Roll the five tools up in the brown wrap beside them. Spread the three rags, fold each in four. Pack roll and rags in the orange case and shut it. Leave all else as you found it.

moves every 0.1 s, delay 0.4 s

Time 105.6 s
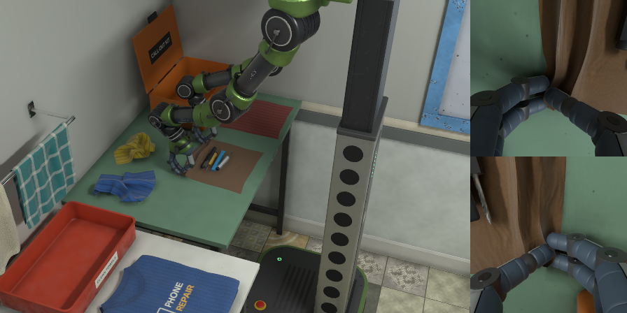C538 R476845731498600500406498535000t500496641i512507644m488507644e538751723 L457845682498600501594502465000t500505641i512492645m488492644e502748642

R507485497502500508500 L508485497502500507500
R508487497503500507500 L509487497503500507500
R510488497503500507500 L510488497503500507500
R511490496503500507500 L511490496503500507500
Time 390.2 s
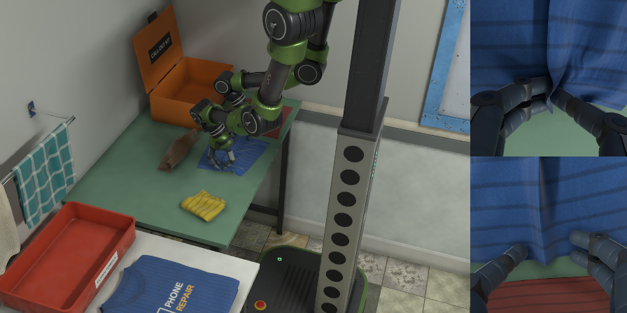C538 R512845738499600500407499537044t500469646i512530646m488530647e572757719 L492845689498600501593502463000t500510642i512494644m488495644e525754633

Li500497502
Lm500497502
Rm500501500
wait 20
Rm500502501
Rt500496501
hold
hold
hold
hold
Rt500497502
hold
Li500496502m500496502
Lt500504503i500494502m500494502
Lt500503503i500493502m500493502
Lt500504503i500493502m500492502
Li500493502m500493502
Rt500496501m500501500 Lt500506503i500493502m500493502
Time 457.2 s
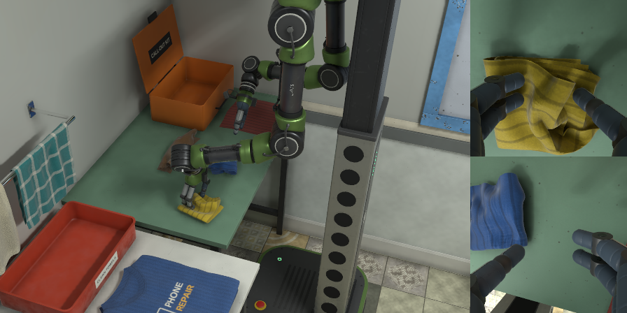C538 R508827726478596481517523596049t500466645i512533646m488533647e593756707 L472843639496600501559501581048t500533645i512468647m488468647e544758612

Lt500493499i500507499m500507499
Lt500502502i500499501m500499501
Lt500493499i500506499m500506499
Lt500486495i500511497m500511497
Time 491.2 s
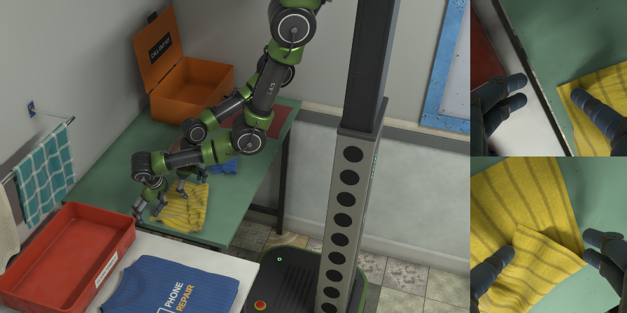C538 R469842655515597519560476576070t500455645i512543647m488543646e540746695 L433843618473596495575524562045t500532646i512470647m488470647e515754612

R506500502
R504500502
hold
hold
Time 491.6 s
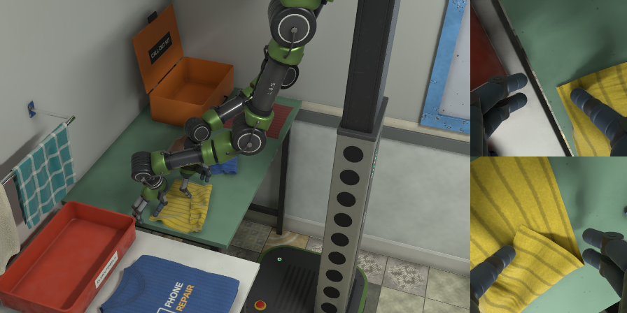C538 R472842656515597519560476576070t500456645i512543647m488543646e544748696 L433843618473596495575524562045t500532646i512470647m488470647e515754612

Lt500505501
hold
hold
R503499501
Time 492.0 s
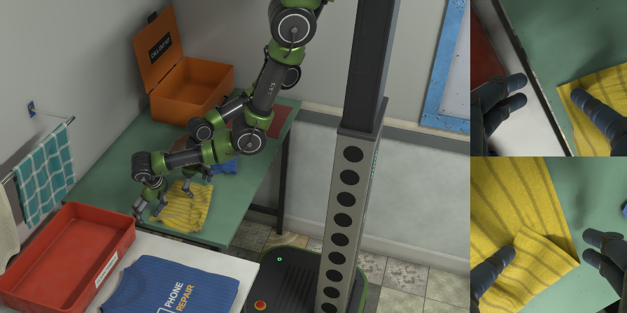C538 R474842656515597519560476576070t500456645i512543647m488543646e545749697 L433843618473596495575524562045t500532646i512470647m488470647e515754612

R506499501t500499500
R509499501
R512500502
R513500502t500501500
R513500502t500501500
R513499502
R514500503
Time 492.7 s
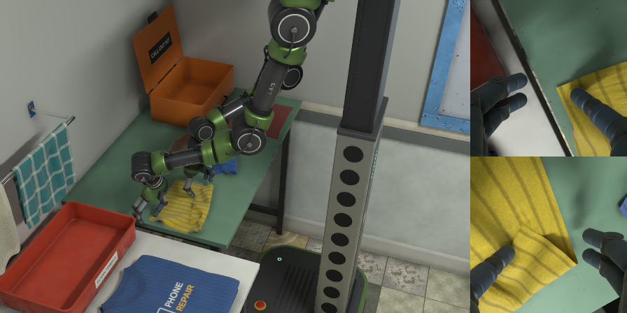C538 R475842656515597519560476576070t500456645i512543647m488543646e547750698 L433843618474596495575524562045t500532646i512470647m488470647e515754612

R514499503
R514500503
R513499502
R513500502
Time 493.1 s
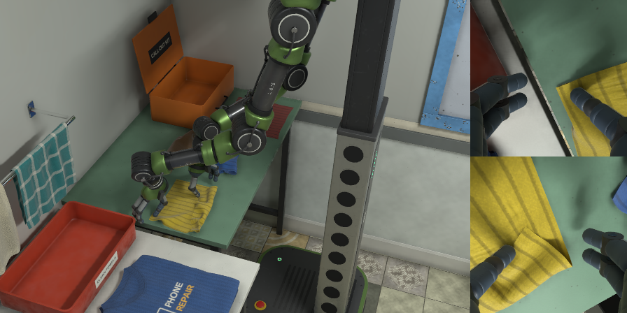C538 R480842657515597519560476576070t500456645i512543647m488543646e551752700 L433843618473596495575524562044t500532646i512470647m488470647e515754612

R513500502
R514500502
R514500502
R513499502
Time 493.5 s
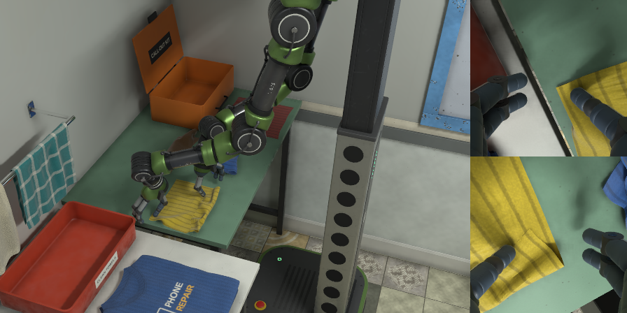C538 R485842658515597519560476576070t500456645i512543647m488543646e557754702 L433843618473596495575524562044t500532646i512470647m488470647e515754612

R513500502
R513499502
R514500503
R513500503
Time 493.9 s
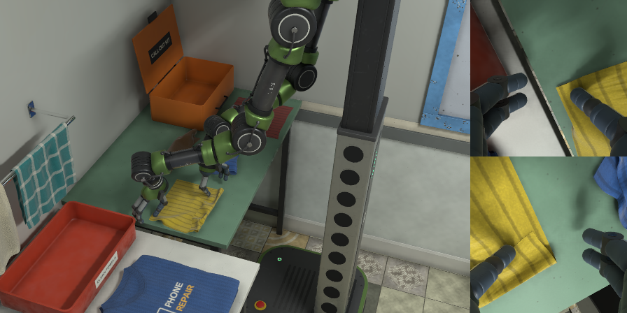C538 R489842658515597519560476576070t500456645i512543647m488543646e560755704 L433843618473596495575524562044t500532646i512470647m488470647e515754612

R511500502
R509500501
hold
R503499501
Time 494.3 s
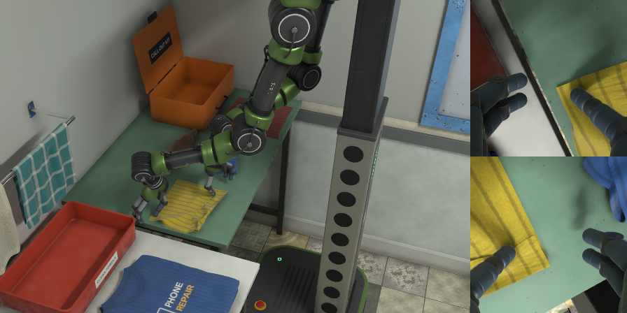C538 R493842659515597519560476576070t500456645i512543647m488543646e564756706 L433843618473596495575524562044t500532646i512470647m488470647e515754612

Lt500505501
hold
R501500500
hold
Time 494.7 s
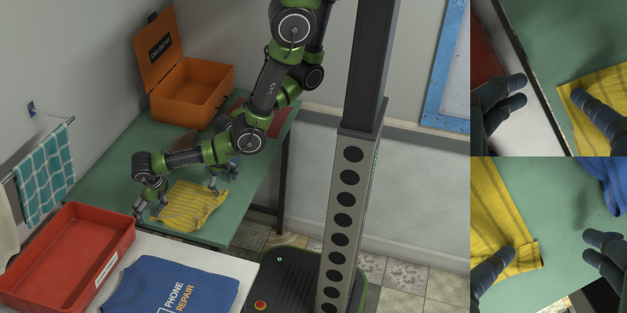C538 R496842659515597519560476576070t500456645i512543647m488543646e567756707 L433843618473596495575524562044t500532646i512470647m488470647e515754612

R503500500
R505500499
R508500499
R509499498
R511499499t500499500
R511499498
R511500498
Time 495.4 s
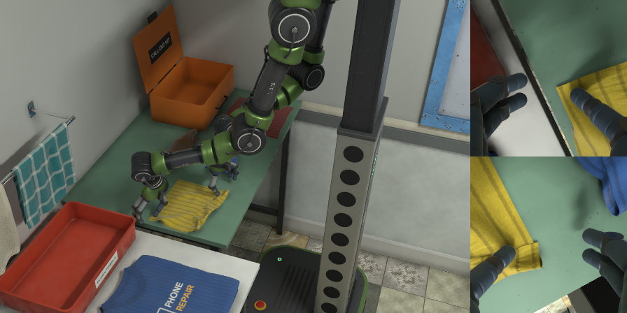C538 R497842659515597519560476576070t500456645i512543647m488543646e567756707 L433843618473596495575524562044t500532646i512470647m488470647e515754612

R511500498
R512500498
R512500498t500501500
R512500498
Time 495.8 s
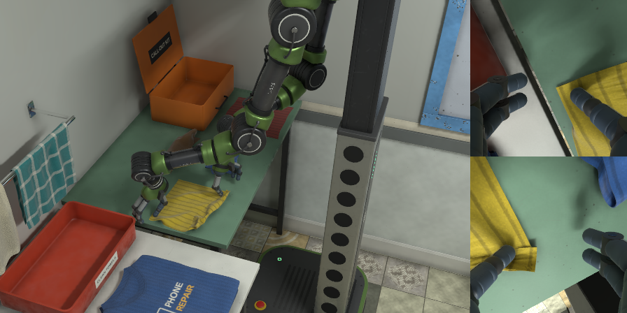C538 R500842658515597519560476576070t500456645i512543647m488543646e569757709 L433843618473596495575524562044t500532646i512470647m488470647e515754612

R511500498500499500500
R511500498
R511500498
R512500498500499500500
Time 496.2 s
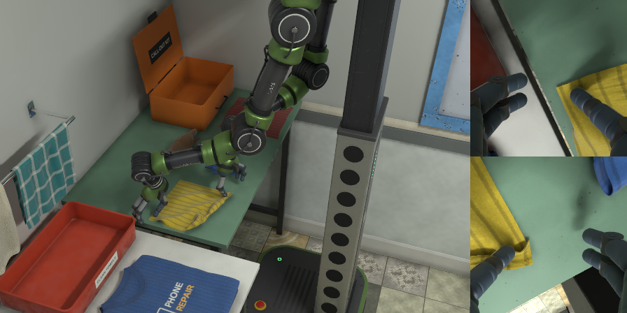C538 R504842657515597519560476576070t500456645i512543647m488543646e572757710 L433843618473596495575524562044t500532646i512470647m488470647e515754612

R512500497
R512500498500499500500
R511500498500499500500
R511500498
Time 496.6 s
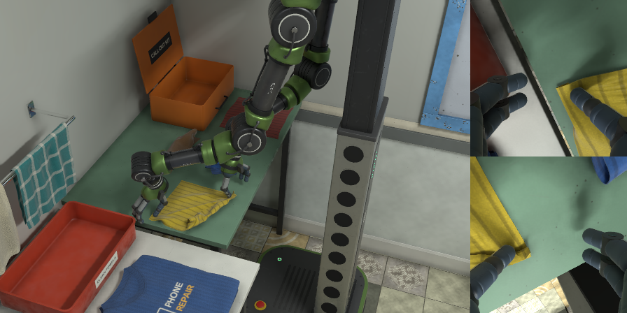C538 R507842656515597519560476577070t500456645i512543647m488543646e574757711 L433843618473596495575524562044t500532646i512470647m488470647e515754612

R511500498500498500500
R510500498
R508500499
R505500499
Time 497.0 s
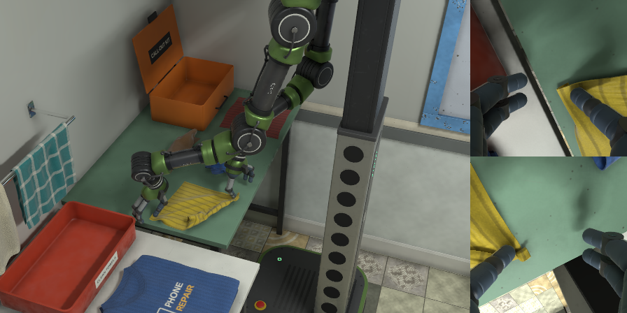C538 R511842655514597519559476577070t500456645i512543647m488543646e576758712 L433843618473596495575524562044t500532646i512470647m488470647e515754612

hold
hold
hold
hold
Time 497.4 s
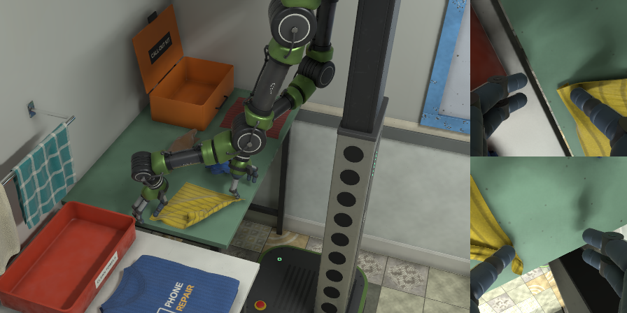C538 R514842654514597520557476578070t500456645i512543647m488543646e577758713 L433843618473596495575524561044t500532646i512470647m488470647e515754612

R501497502
R502494503500499500500
R502490505
R501487506500498500500
R498487507500497500500
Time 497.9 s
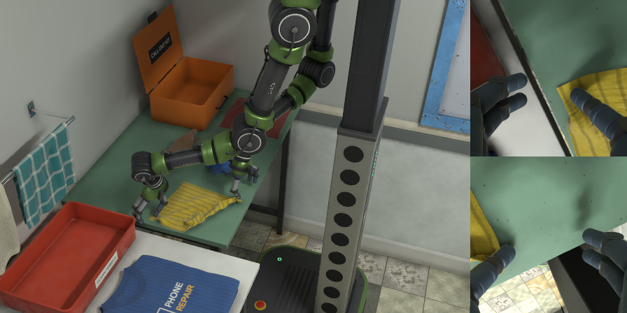C538 R515842654514597520557476578070t500456645i512543647m488543646e577758713 L433843618473596495575524562044t500532646i512470647m488470647e515754612

R494488507500497500500t500501500i500499500m500499500
R485491509500496501500t500505500i500497500m500496500
R476494511499496501500t500503500
R467497512499495502500t500505500i500496500m500496500
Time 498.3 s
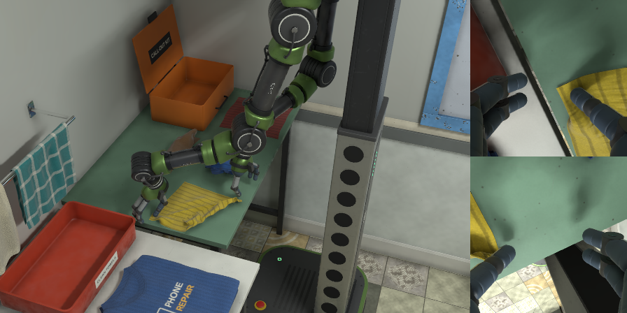C538 R515838656514597520556476579070t500456645i512543647m488543646e579758715 L433843618473596495575524561044t500532646i512470647m488470647e515754612

R461499512499494502500t500511498i500491499m500491499
R457500513500494503500t500502500i500498500m500498500
R455500513500494503500t500507499i500494499m500493500
R456501513499494503500t500498501i500500501m500500501
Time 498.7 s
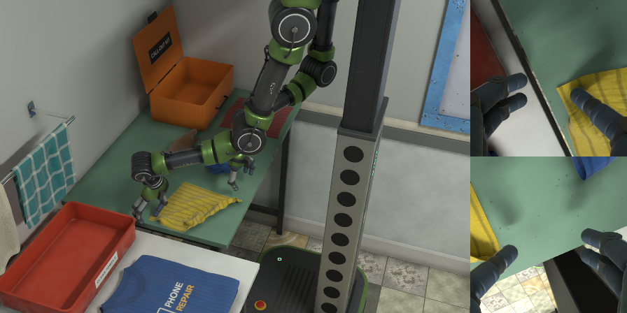C538 R509835659512597520552477582064t500459645i512541647m488540646e577758714 L433843618473596495575524562044t500532646i512470647m488470647e515754612

R456501513499493503500t500500501i500498501m500498501
R456501514499493503500
R455500514500494503500t500502500i500496500m500497500 Lt500504500
R457501513499494503500t500506499i500496499m500496499
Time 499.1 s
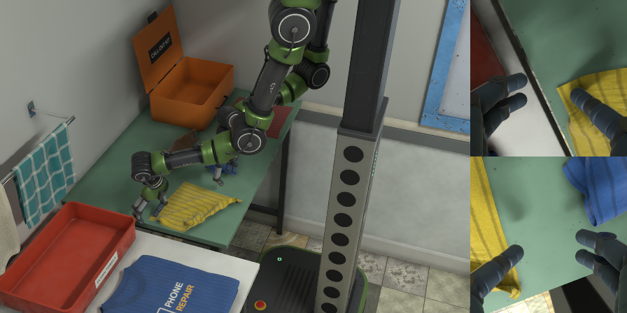C538 R495836663508598520548478585053t500465645i512536646m488535646e571757711 L433843618474596495575524561044t500532646i512470647m488470647e515754612

R460501512499494502500t500503500m500498500
R468502510499495502500t500505499i500495499m500496499
R476503508500497502500t500499500i500499500m500499500
R486505505
